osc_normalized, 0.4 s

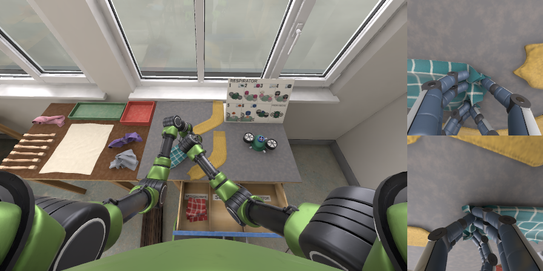R 525 73 784, 14 20 -97, -79 61 1, 0, tips 0 -9 145, 12 3 146, -12 3 147. L 582 108 778, -9 1 -100, 60 -80 -7, 23, tips 0 20 145, 12 -19 147, -12 -19 147. Base. Head 0 57. Camera 103 1 1601, 54 0 -84, 0 -100 0

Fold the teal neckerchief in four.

[0.000, 0.000, 0.000, 0.000, 0.000, 0.000, 1.00, 0.000, 0.000, 0.000, 0.000, 0.000, 0.000, 0.000, 0.000, 0.000, -0.019, 0.023, 0.000, 0.000, 0.000, 0.000, 0.85, 0.000, -0.020, 0.001, 0.000, 0.030, 0.000, 0.000, 0.030, 0.001, 0.000, 0.000, 0.000, 0.000, 0.000]
